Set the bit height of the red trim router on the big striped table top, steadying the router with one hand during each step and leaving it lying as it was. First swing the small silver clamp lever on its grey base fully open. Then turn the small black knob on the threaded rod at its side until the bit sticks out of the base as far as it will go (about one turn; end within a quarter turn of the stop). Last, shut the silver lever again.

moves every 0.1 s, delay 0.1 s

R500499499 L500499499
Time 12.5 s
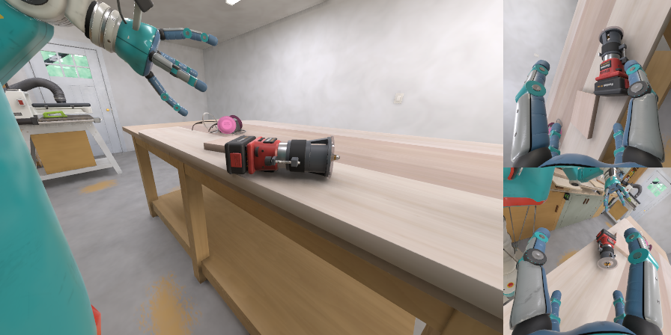C520 R573485289416540537546516587126t500427623i572500623m500572623r428500623e606500207 L470488350579544543535526410126t500573623i573500623m500427623r427500623e377510304

Lt500503499i503500499m500497499r497500499
Lt500512494i512500494m500488494r488500494
R499498500 L499498500t500523485i523500485m500477485r477500485
Lt500526479i527500479m500473479r473500479
Lt500520482i521500481m500479481r479500481
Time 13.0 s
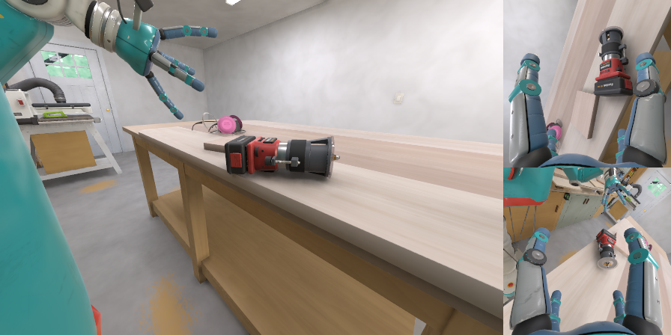C520 R573485289416540537546516587126t500427623i572500623m500572623r428500623e606500207 L470488350579544543535526410126t500590613i589500615m500411615r411500615e377510304

hold
Li505500494m500495494r495500494
hold
Rt500501500i499500500m500499500r501500500
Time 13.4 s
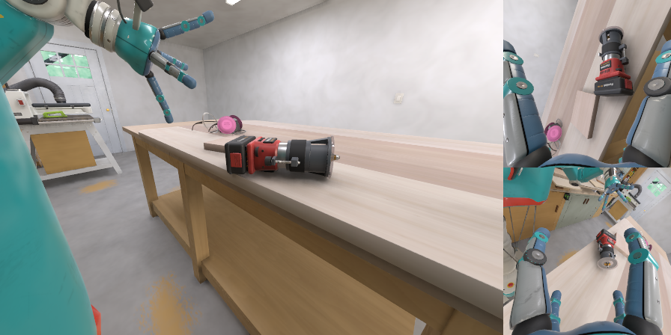C520 R572485289416540537546516587126t500427623i572500623m500572623r428500623e606500207 L470488350579544543535526410126t500604600i603500602m500397602r397500602e377510304

R496502502501502498500t500509500i491500500m500491500r509500500 L502499501498498499500
R489506505503504495500t500512500i488500500m500488500r512500500 L506499504494495496500
R483509508505507492500t500511499i489500499m500489499r511500499 L510499507491493494500
R480511511506509490500t500508499i490500499m500490499r510500499 L513498509489492493500
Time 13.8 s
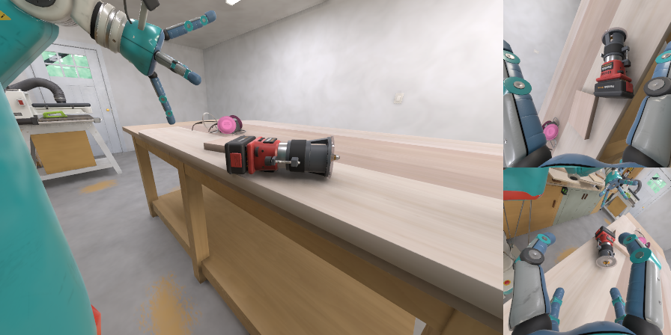C520 R569488291421544543552509585108t500439623i561500623m500561623r439500623e606502206 L472488352578544544541517411126t500605599i603500601m500397601r397500601e379509306

R478513513506509489500t500506500i489500500m500489500r511500500 L514498509488491493500
R478514513506509489500t500505500i488500500m500488500r512500500 L515498508487490492500
R478514514506510490500t500505500i488500500m500488500r512500500 L515498507487490492500
R479514514506510490500t500506500i488500500m500488500r512500500 L515498507487490492500
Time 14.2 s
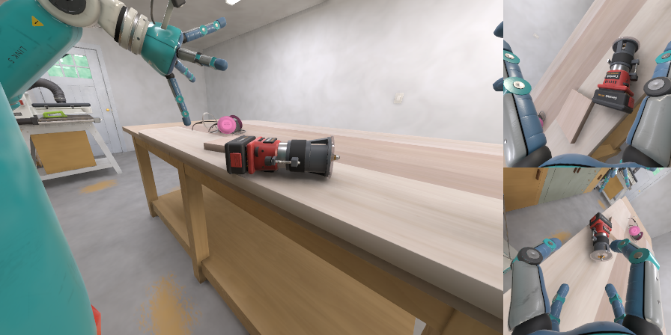C520 R561494296434551556562494578090t500446623i549500623m500549623r451500623e605505206 L478488355577543547553498415126t500605599i604500601m500396601r396500601e381508312

R479514514506510489500t500508500i490500500m500490500r510500500 L515499506487490493500
R479514515505510489500t500509500i495500500m500495500r505500500 L516499506488490493500
R479513515506509489500t500509500i496500500m500496500r504500500 L516498505488490492500
R481513516506509489500i499500500m500499500r501500500 L516498503487490492500
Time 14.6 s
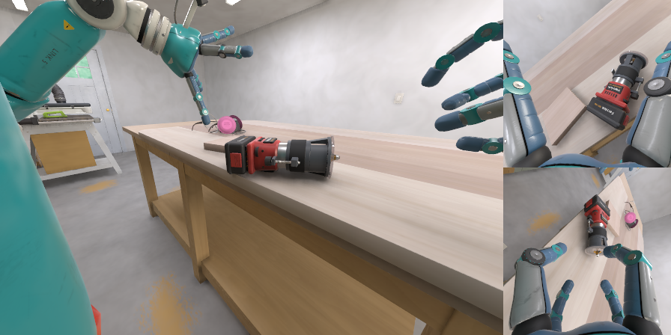C520 R552500303452554569571478567070t500455623i539500623m500539623r461500623e603507208 L485488358574544550563477426126t500605599i604500601m500396601r396500601e386505319

R482514516506510489500t500508499i485500497m500485497r515500497 L517499502487490492500
R482514517506510489500t500503500i499500500m500499500r501500500 L517499501488490492500
R483514518506510489500t500510498i488500497m500488497r512500497 L517499500488491492500
R484514519506510489500t500501501i506500501m500506501r494500501 L517499498487491493500
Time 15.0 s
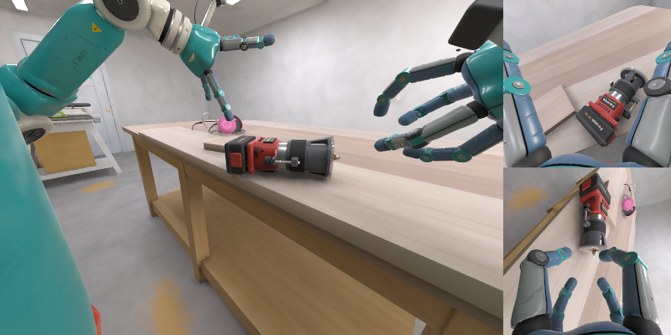C520 R544507311471554579574461554056t500463623i532500622m500532622r468500622e598509214 L492488359572545553569456443126t500605599i604500600m500396600r396500600e393504327

R486515520506510489500t500499501 L517499497487490493500
R488514521506509489500 L516499496488490492500
R490514522507509489500 L516499494487490492500
R492513523507510489500i501500500m500501500r499500500 L515499493487491492500
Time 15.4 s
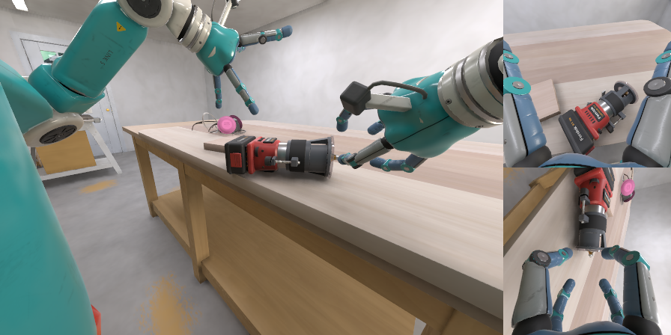C520 R539513320490549587573445540059t500463623i536500623m500536623r464500623e589513221 L500488358569547554570439463126t500605599i604500600m500396600r396500600e402503333

R494511520505508491500 L513499493489492493500
R497507515503506493500 L509499494493494495500
R500504508502504496500 L505499496496497498500
L502499498498499499500
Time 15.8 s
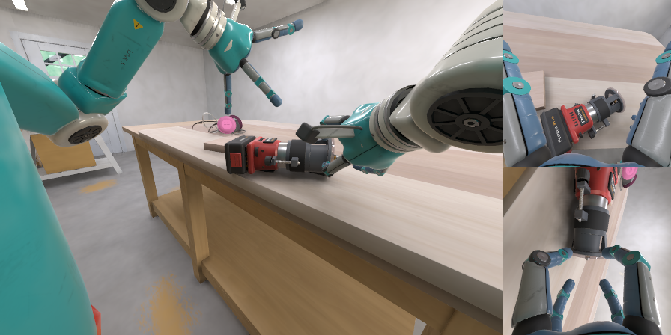C520 R538518328506543590569434528060t500463623i537500623m500537623r463500623e580515227 L505488356568549555568429479126t500605599i604500600m500396600r396500600e411504338

hold
R499498500
hold
hold
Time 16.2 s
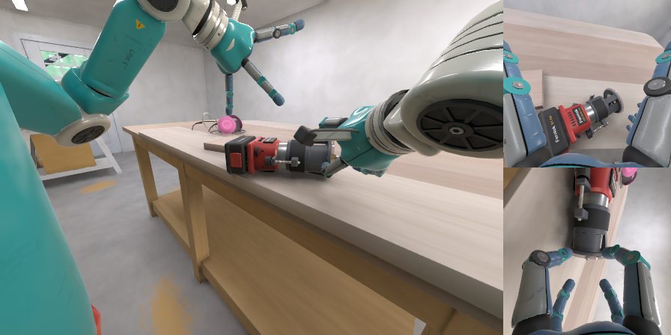C520 R538518329507543590570433527060t500463623i537500623m500537623r463500623e579516227 L505488356568549555567429480126t500605599i604500600m500396600r396500600e412504338

R500498499 L499498499
R500497499 L498498499
hold
R499498499 L499498500
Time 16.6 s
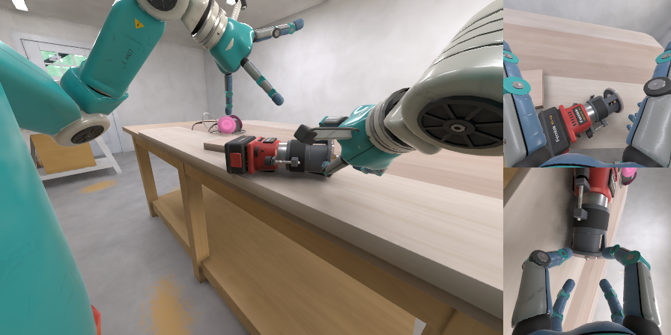C520 R538518328506543590570433527060t500463623i537500623m500537623r463500623e579516227 L505488356568549555567429480126t500605599i604500600m500396600r396500600e412504338

hold
hold
R500503509500499500500t500506500i495500500m500495500r505500500 L503498500498498499500
R501507518500498500500 L506498500496497497500
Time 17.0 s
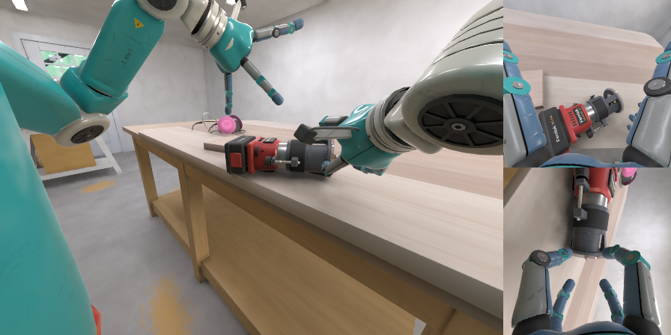C520 R538518329506543590570433527060t500463623i537500623m500537623r463500623e579516227 L505488356568549555567429481126t500605599i604500600m500396600r396500600e412504338

R501507519t500506500i495500500m500495500r505500500 L509498502494496496500
R501506515t500506500i495500500m500495500r505500500 L510497502493495496500
R500504511t500506500i495500500m500495500r505500500 L510497502493494496500
R500503509t500506500i495500500m500495500r505500500 L510497502493494496500
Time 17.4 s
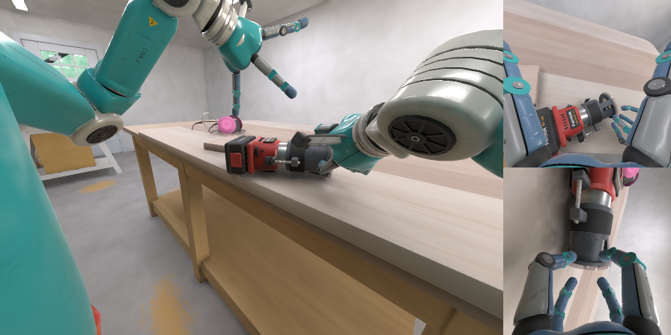C520 R538522337505543590569433528043t500473623i530500623m500530623r470500623e575514230 L510487357566551555564423494126t500605599i604500600m500396600r396500600e419504341

R500502507t500506500i495500500m500495500r505500500 L510498502493494496500
R500501504t500506500i495500500m500495500r505500500e500496503 L510498502493494495500
Rt500506500i495500500m500495500r505500500 L510498502494494495500
R500499500t500506500i495500500m500495500r505500500 L510499501493495496500
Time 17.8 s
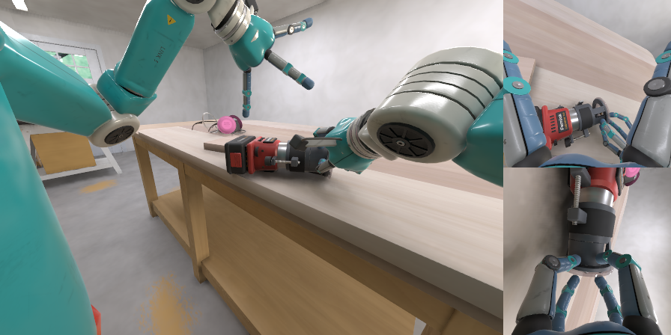C520 R538523339505543590569433528032t500479623i525500623m500525623r475500623e575513231 L514487358565552556559419506126t500605599i604500600m500396600r396500600e425505342

Rt500506500i495500500m500495500r505500500 L510499502493495496500
Rt500500499i495500500m500495500r505500500 L510499502493494495500
Rt500499499i495500500m500495500r505500500 L510500502493494495500
Ri495500500m500499500r505500500 L510500502493495496500
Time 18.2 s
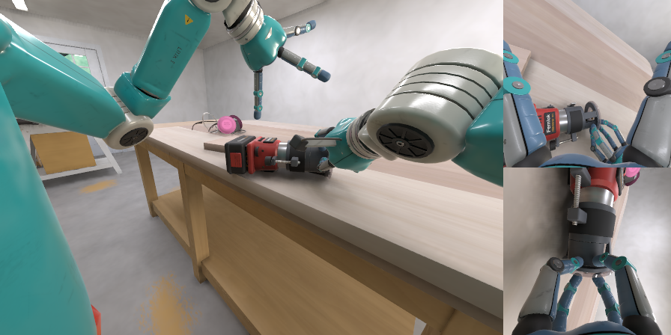C520 R538523339505543590569433528024t500483623i519500623m500520623r481500623e575513231 L518487359564553556552417519126t500605599i604500600m500396600r396500600e431506343

Ri495500500m500501500r505500500 L510501502493495496500
Ri494500500r505500500 L509502502493494496500
Ri494500500r505500500 L509503502493494496500
Ri493500499r500500499 L508503502494494495500
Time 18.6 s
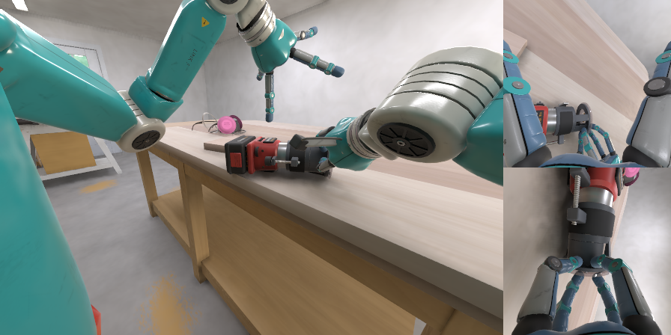C520 R538522339505543590569433528025t500482623i516500624m500520624r485500624e575513232 L523489360562556555545417532126t500605599i604500600m500396600r396500600e438508343

Ri492500499r500500499 L507506501493494495500
Ri491500499 L506508501493495496500e504504498
Ri491500498 L505508501493495496500e498500500
Ri495500497m500498499r503500499 L503508502493495496500e497501499
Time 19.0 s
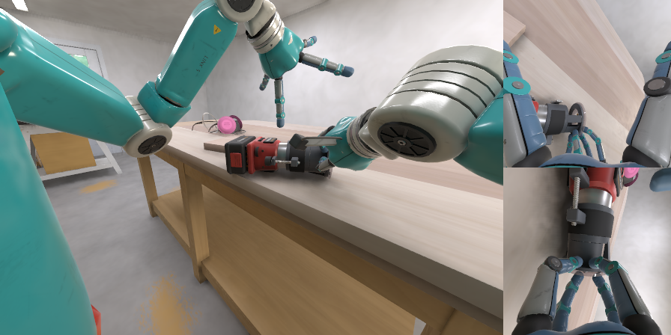C520 R538522339504543590569433528025t500482623i513500626m500521624r483500624e575513232 L526492361562557554537418544126t500605599i604500600m500396600r396500600e441510342

Rt500511495i480500488m500483492r518500491 L501507501495496497500e499504498
Rt500521488i467500475m500469481r531500479 L500504500497497498500
Rt500525483i460500463m500462471r537500468
L500499500
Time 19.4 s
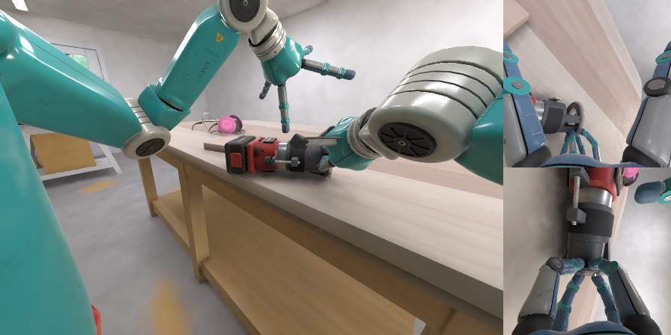C520 R538522339505543590569433528019t500486622i511500624m500518623r486500623e575513232 L527495361561558554531420551126t500605599i604500600m500396600r396500600e441511342

R500501501500500499500i461500464
Rt500522485
Rm500464472
L502499502
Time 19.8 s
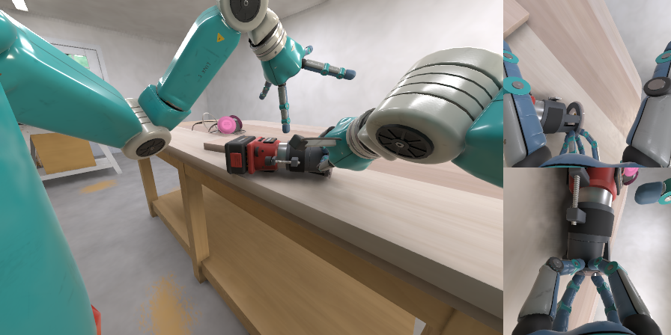C520 R538522339506542590569433527018t500486621i511500624m500518623r486500623e575513232 L527495361561558554531420551126t500605599i604500600m500396600r396500600e441511342

L514503514499501501500
L527507527498501502500
L530511534498500502500
L527514535498500501500
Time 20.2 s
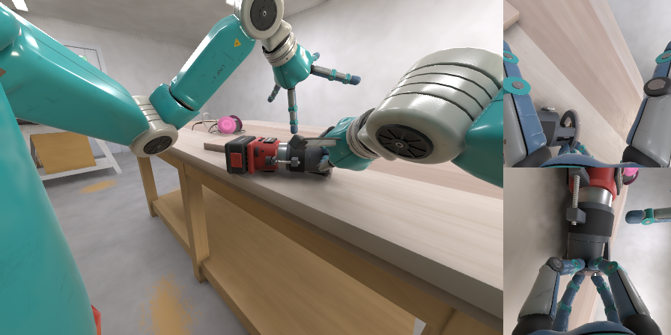C520 R538522339506542590569433527018t500486621i511500624m500518623r486500623e575513232 L534497369560560552533422553126t500605599i604500600m500396600r396500600e445510342

L517516526
L509518516500500500500
L504516511
L503513510
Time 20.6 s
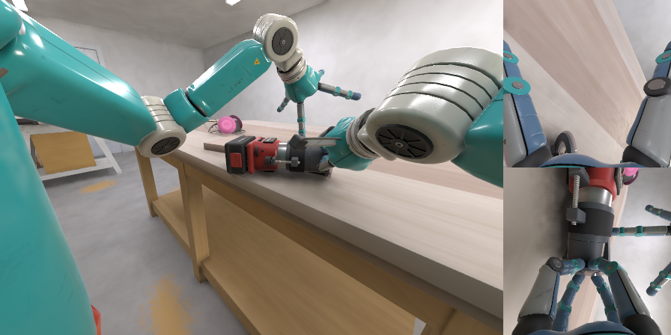C520 R538522339506542590569433527018t500486621i511500624m500518623r486500623e575513232 L541505379559562552533423554126t500605599i604500600m500396600r396500600e449510342

L504510512
L505511516
L506515519
L506513516
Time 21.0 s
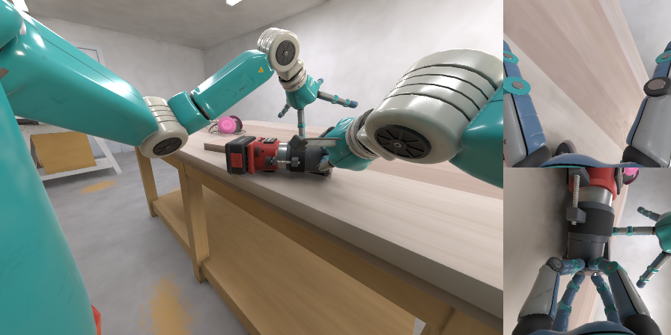C520 R538522339506542590569433527018t500486621i511500624m500517622r486500623e574513231 L543510385559563551534424555126t500605599i604500600m500396600r396500600e451511341

L503510511
L502510508m500498498
L501508505
L500501501
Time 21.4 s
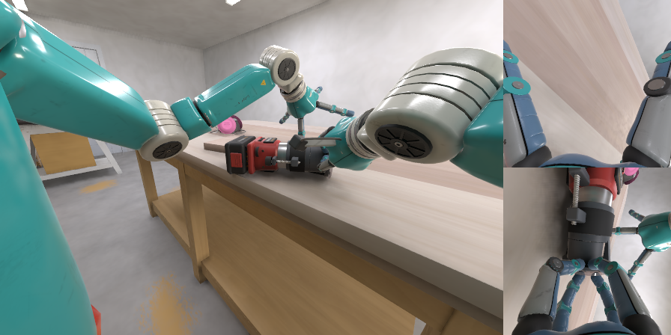C520 R538522339506542590569433527018t500486621i511500624m500517622r486500623e575513232 L544514388560562551533423554126t500605599i604500600m500396600r396500600e451512341

L495484495m500498497
L490464488
L483456480502500499500
L476462473502500498500m500498498
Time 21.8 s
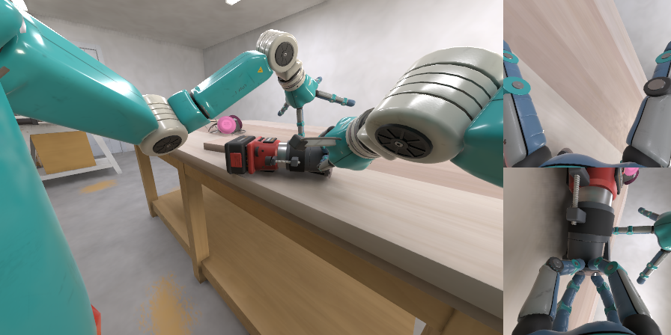C520 R538522339506542590569433527018t500486621i511500624m500517622r486500623e575513232 L541503384560561552533422553126t500605599i604500600m500397601r396500600e449508343

L469476467e479502500
L466487464501500499500e475508497
L465498462502500499500e471512494
L466508463502500498500e468516490
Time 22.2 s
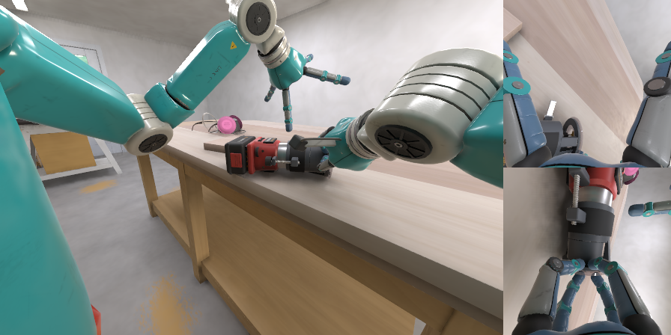C520 R538522339506542590569433527018t500486621i511500624m500517622r486500623e575513232 L527496369561558554531420551126t500605599i604500600m500396600r396500600e439511342

Rt500521486i461501463m501465472r536501468 L470520466e468521485
L476527470
Ri461501463m501465472r536501468 L486521481
Ri461501463m501465472r536501468 L495510492
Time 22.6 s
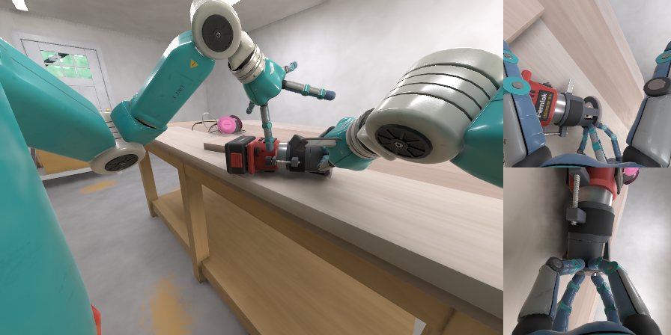C520 R539522339506542590569433527018t500486621i511500624m500517622r486500623e575513232 L517506357562557554530419551126t500605599i604500600m500396600r396500600e427519335

Ri461501463m501465472r536501468 L500503498
Ri461501463m501465472r536501468
Ri461501463m501465472r536501468
Ri461501463m501465472r536501468
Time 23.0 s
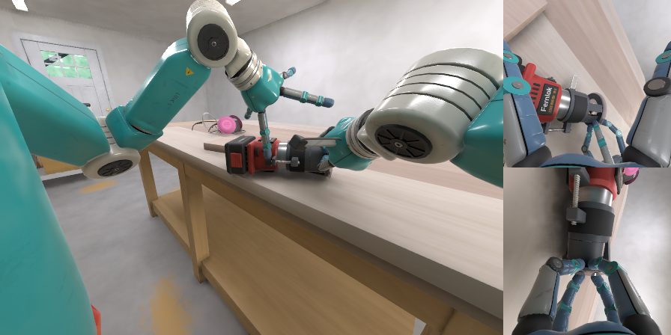C520 R538522339506542590569433527018t500486621i511500624m500517622r486500623e575513232 L517507356562557554530419551126t500605599i604500600m500396600r396500600e427519335

Ri461501463m502465472r536501468 L499501500
Ri461501463m502465472r536501468 L499516500
Ri461501463m502465472r536501468 L499529501501500499500
Ri461501463m502465472r536501468 L500525505
